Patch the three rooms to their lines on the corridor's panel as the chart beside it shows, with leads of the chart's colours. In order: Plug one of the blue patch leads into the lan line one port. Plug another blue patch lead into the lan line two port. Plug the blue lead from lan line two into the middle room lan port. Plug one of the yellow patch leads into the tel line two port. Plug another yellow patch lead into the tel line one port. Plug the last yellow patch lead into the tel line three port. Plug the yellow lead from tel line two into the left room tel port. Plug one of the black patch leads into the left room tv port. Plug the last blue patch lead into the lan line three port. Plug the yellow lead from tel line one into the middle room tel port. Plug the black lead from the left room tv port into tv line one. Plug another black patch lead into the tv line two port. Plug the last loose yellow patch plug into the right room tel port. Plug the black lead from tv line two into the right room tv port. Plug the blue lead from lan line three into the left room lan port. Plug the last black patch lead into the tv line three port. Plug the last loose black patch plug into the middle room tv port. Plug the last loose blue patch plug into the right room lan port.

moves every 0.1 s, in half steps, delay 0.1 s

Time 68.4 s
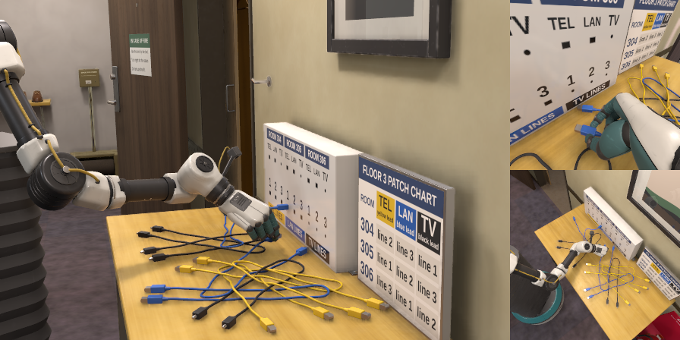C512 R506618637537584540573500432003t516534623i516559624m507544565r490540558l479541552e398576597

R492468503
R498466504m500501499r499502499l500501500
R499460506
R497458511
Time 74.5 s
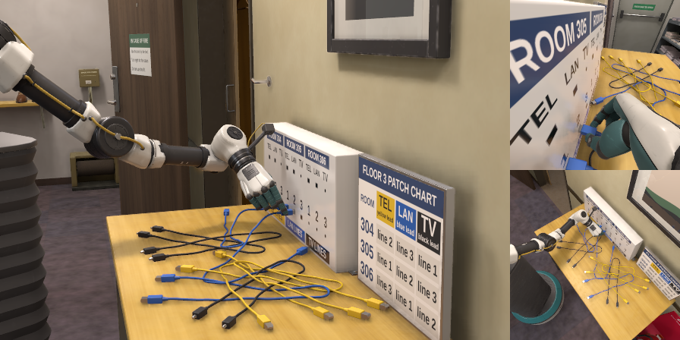C512 R515611665553584508515500401002t516535623i516559625m507545562r490543556l478542551e414562653

R497500499500498500500t500497500i499503500
R489502497500496500500i499502500
R482502494501496497500
R477500493
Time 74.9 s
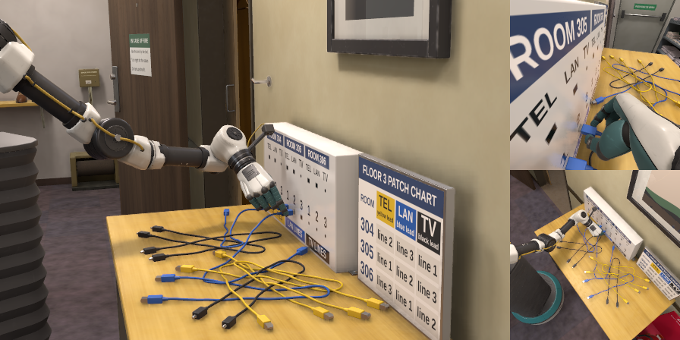C512 R515612665553584508516500401006t516532624i516562625m507545562r490543556l478542551e413564652

R477498493500498500500
R483498496t500499500m500500502r500499502l500499501
Rm500499507r500498506l501498505
Rt499498501i500501500m500499505r500498506l500499503
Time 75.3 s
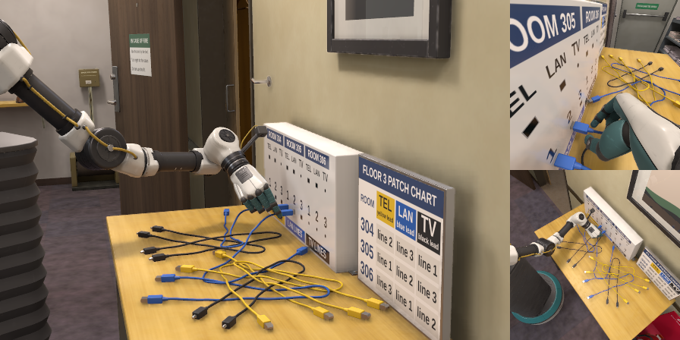C512 R511612664554584510518500402007t516532623i515562625m507545563r490543556l478542551e409568649

Rm500499507r500497504l501498503
Rm499500505r500499504l501498503
Rm499500505r500501503
Rr500501503l500500502
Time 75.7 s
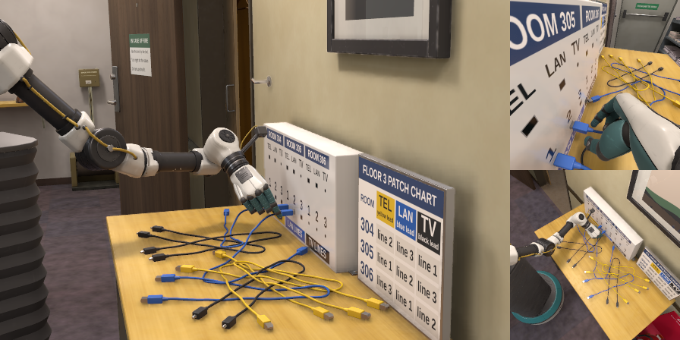C512 R511612664553584509518500402009t515530624i515564625m507543571r490539563l479539556e409568649

R496494498m500500502l500500501
Rl500500501
Rr500500501l500500501
hold
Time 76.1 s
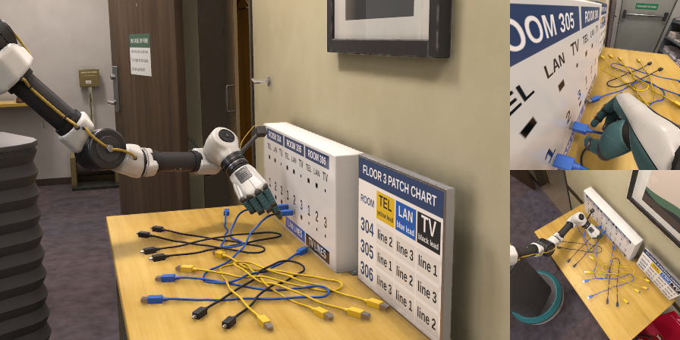C512 R511612664553584509518500402009t515530624i515564625m506544574r490540566l478539559e409568648

Rl500501501
hold
R498496501t500505500i500495500
R501494502
R501494502502500499500t500505500i500495500
R500494500t500505500i501495500
Rt500505500i501495500
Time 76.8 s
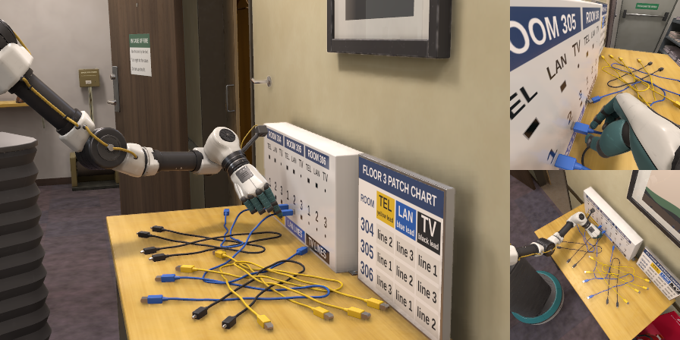C512 R512612664554584510518500402002t515534625i516559626m506544574r490540566l478539560e409568649

R500496500t500501500i500499500
R501496502t502510496i502489496m500500499r500500499l500500499
R502496503t503519492i504480491m500500497r500500497l501500497
R506494506t504528487i506472485
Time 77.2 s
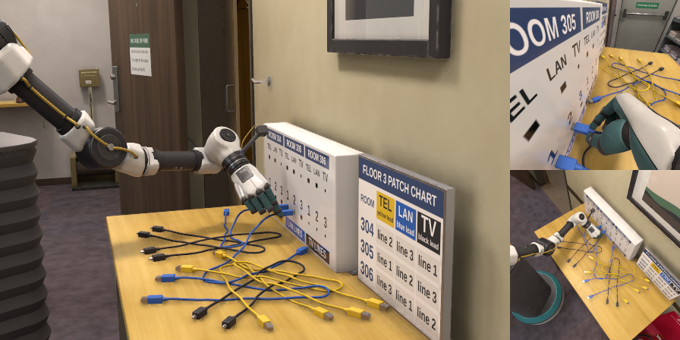C512 R512612664554584510517500402000t514537624i516557626m506544574r490540566l478539559e410568649

R512492512t504530485i503468482m500500497r500500497l501501497
R518490517501498497500t503532483i501467480m500500497r500500497l501500498
R518494517m500500497r500500497l500500498
R519492516m500500497r500500497l500500498
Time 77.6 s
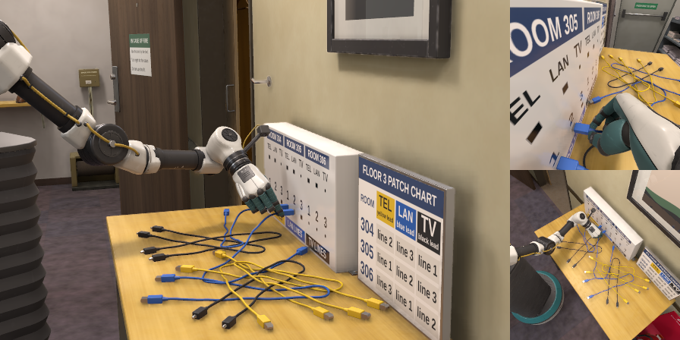C512 R513612664553584509517500401000t512541623i516556625m506544570r490540562l479540556e411566650

R517492513m500500497r500500497l500500498
R517492513
Rm500500497r500501498l500501498
hold
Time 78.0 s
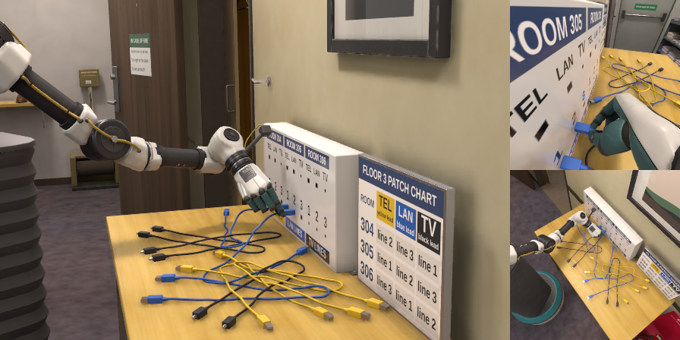C512 R513612665553584508516500401000t512541623i516556625m506544566r490540559l479540553e413564652

hold
R509494506502498499500t507527487i506469484
R501496502t505511495i503485493m500500502r500499502l501499502
R498496501t503492501i500505499m500500505r500499506l501499506
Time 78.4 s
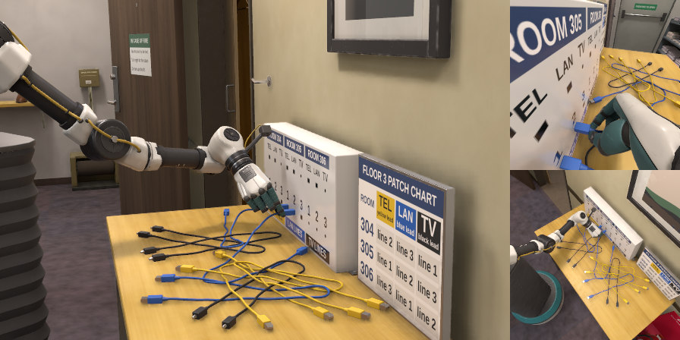C512 R513612665553584509516500401000t512541623i516556625m506544564r491541558l479541552e412564652

R498492501499500498500t503485502i499512500m500500509l500499505
R489480497t502483502i498514501
R480468491500496500500t502486501i499511501m500499504r500500502l500500502
R477464474500488500500t500496500i499503500m500500502r500500502l500500502
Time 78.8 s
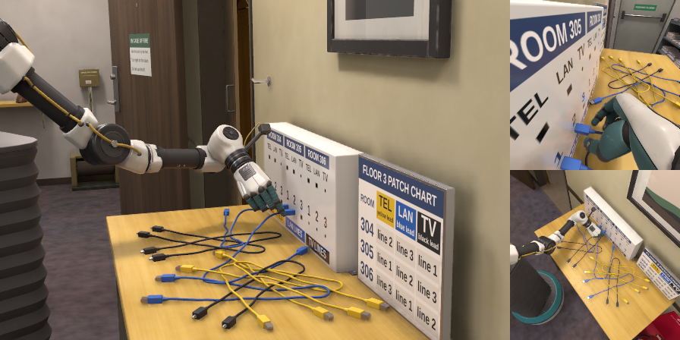C512 R513610665553584508516499401015t515526625i515568625m506544573r491540563l479540557e411566650

R482462464500478500500t500501500i500499500
R490470454500472500500r499500502
R498478452500466500500
R506486449500464500500
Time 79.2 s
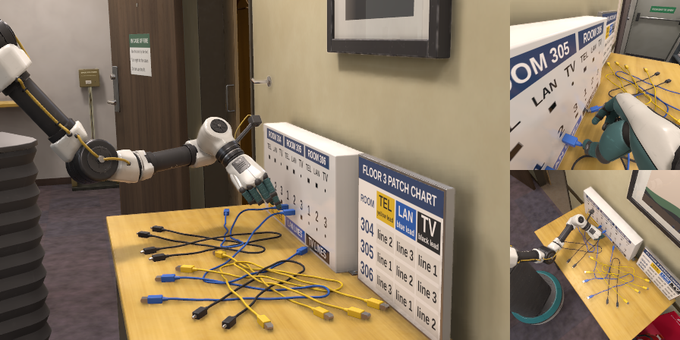C512 R510604657551584517532500405017t516525625i515569625m506544574r490540566l479540559e407574638

R510492452502464499500
R513498452501464497500
R515502453499464498500
R515506453500464500500
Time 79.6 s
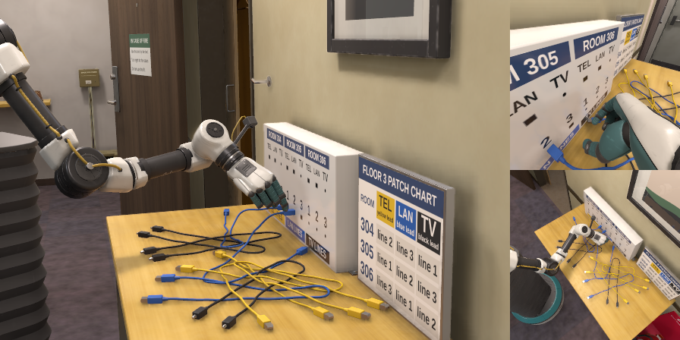C512 R512604647546584530555500417016t516525625i515569625m506544574r490540566l479540559e405576619

R518512453500466500500
R519518455500466500500
R520524457500466500500
R517528463502470499500
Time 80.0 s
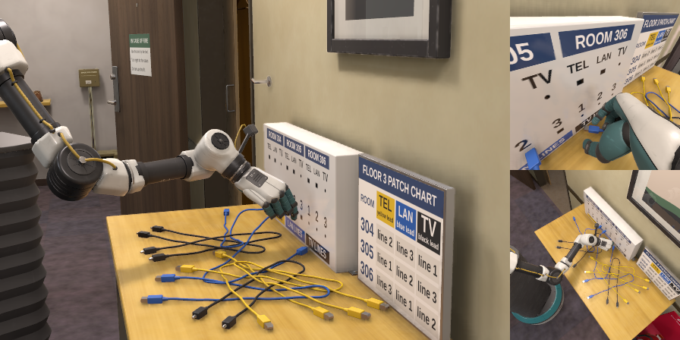C512 R516607638537584540574500433016t516525625i515569625m506544574r490540566l479540559e407572602

R514534470502476499500
R509534480
R504530488
R501518497
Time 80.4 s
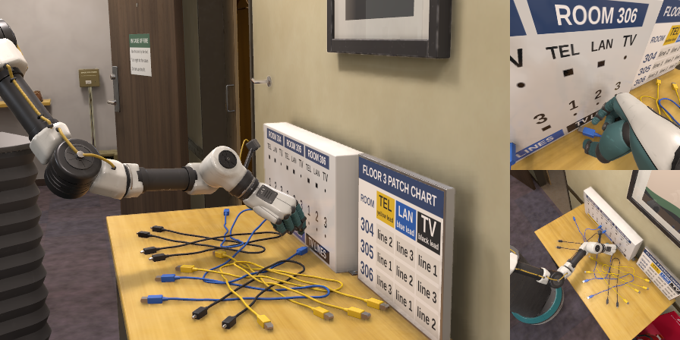C512 R519615633531583546583500444016t516525625i515569625m506544574r490540566l479540559e407569596

hold
hold
hold
R506506499498498501500
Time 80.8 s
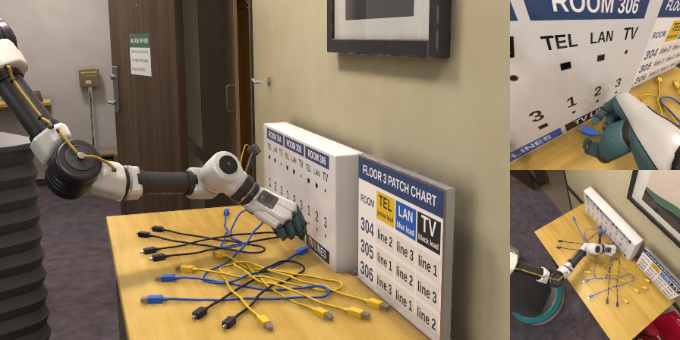C512 R519617633531583545582500443016t516525625i515569625m506544574r490540566l479540559e407570597

R516516495498496501500
R518524496498494501500
R515526498
R506524499
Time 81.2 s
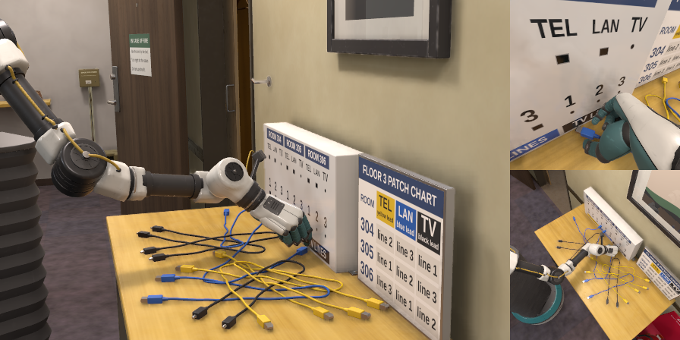C512 R523621632529584546584500446016t516525625i515569625m506544574r490540566l479540559e409570601

R500522500
R497516499
R498508501
hold
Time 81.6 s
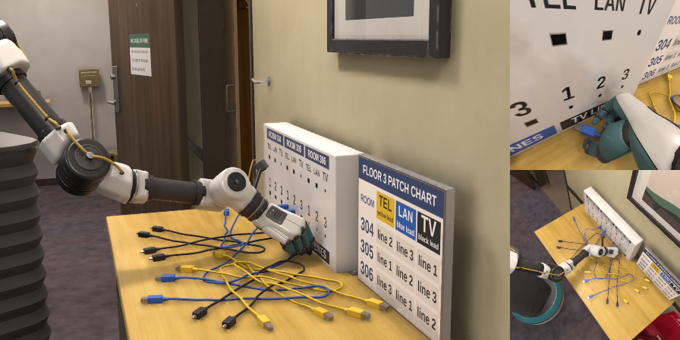C512 R523625632529584546584500446016t516525625i515569625m506544574r490540566l479540559e410570605

R497502499500500500500t499501500
hold
hold
hold
Rt499512500i501488500
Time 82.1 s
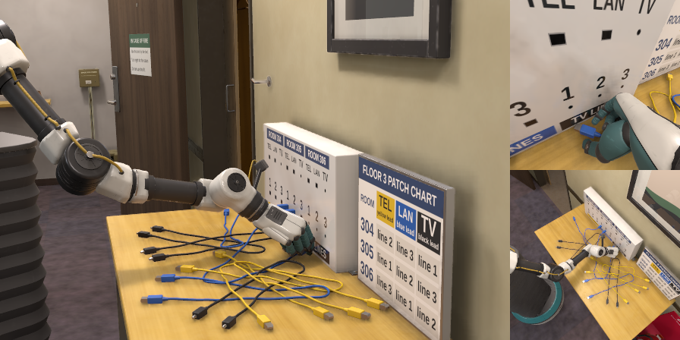C512 R523625632529584546584500446016t516525625i515569625m506544574r490540566l479540559e411570605

Rt499511498i501490498m500500499r500501499
Rt501523493i503479493m500500497r500500497l500500498
Rt502530488i505473488l501500497
R493494500t501527489i504475489m500500497r500500497
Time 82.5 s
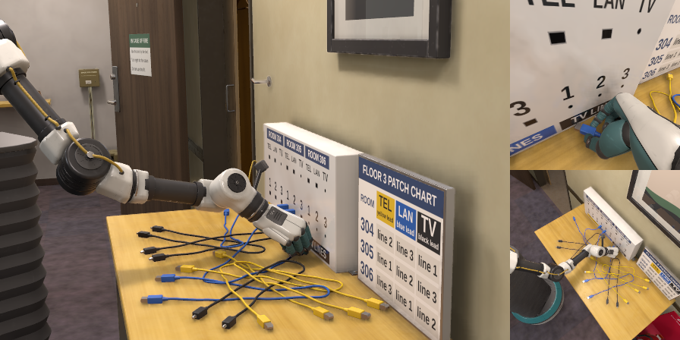C512 R523626632529584546584500446002t517534624i516559624m506544573r490540565l478540558e411570605

R487484498m500500497r500500497l501501498
R476472496t501523491i504478491m500500497r500500497l501500498
R460460492t500514495i500486494m500500497r500500497l500500498
R449456494t501510497i501489496m500500497r500500497l500500498
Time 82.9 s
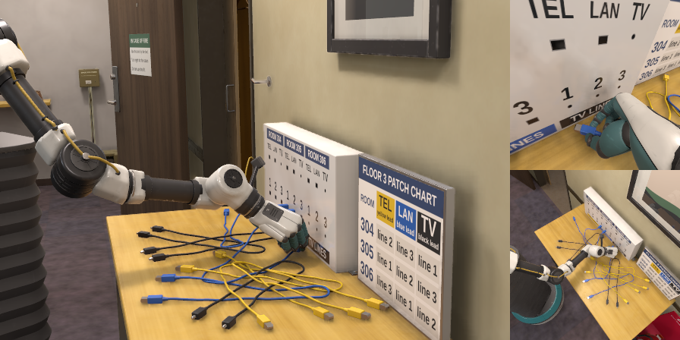C512 R521623631529584545584500446001t516535624i516559625m507544569r490540561l479540555e409570601

R450458498t501514495i502486495m500500497r500501497l500500498
R463470504t502517494i503484494m500500497l500501498
R482484504t502520493i503481493m500500497r500501498l500501498
Rt502517494i503483493m500500497r500501498
